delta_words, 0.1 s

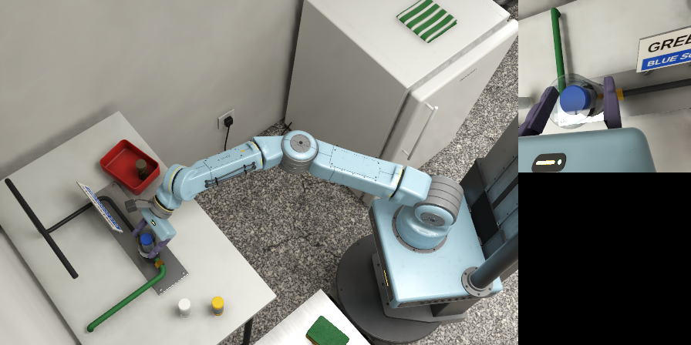R -248 1475 626, -62 62 -48, -61 0 79, 67. Base. Camera 1583, 4 87 49, 100 -5 0

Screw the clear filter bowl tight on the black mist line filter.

R left 1 down 1 near 8 ccw 10 B500500500
